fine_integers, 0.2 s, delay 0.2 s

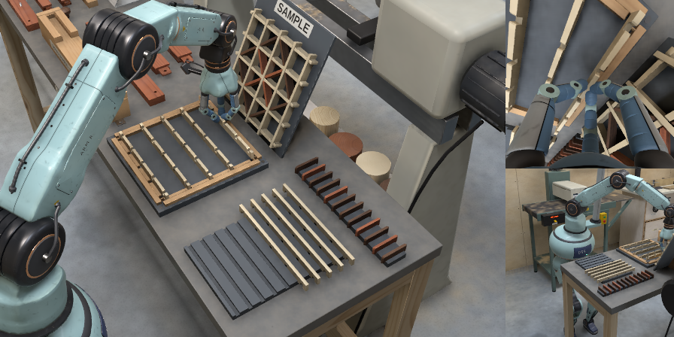R 525 283 54, 0 -1 -100, 100 -1 0, 2, tips 0 -12 146, 5 5 144, -5 5 143. Base. Camera -65 -781 1092, 38 59 -71, 84 -55 -1
52539,28292,5430,22261,22080,-186,157,0,-1150,14555,496,545,14351,-511,547,14336,0,0,0

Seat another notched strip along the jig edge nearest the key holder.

52608,28315,4691,22333,22162,-471,2286,0,1302,12951,-1979,-1161,12151,1963,-1064,12142,-10,-18,1
